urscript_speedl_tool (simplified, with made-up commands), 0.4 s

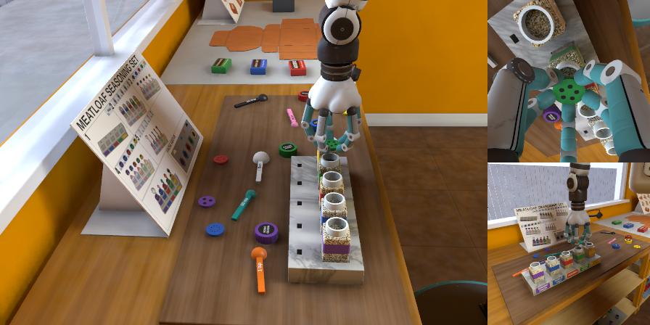R 161 509 879, 0 100 0, 3 0 -100, 31, tips 0 -23 144, 22 -7 144, 14 19 144, -14 19 144, -22 -7 144. Base. Camera 660, -2 53 85, 100 4 0

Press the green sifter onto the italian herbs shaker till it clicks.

speedl(in_tool([-0.001, -0.004, 0.034, 0.00, 0.00, 0.00]), a=5)
rq_move(229)
set_thumb([0.000, 0.000, 0.000])
set_index([0.000, 0.000, 0.000])
set_middle([0.003, -0.001, 0.001])
set_ring([0.000, 0.000, 0.000])
set_little([0.000, -0.004, 0.001])
set_base([0.000, 0.000, 0.000])
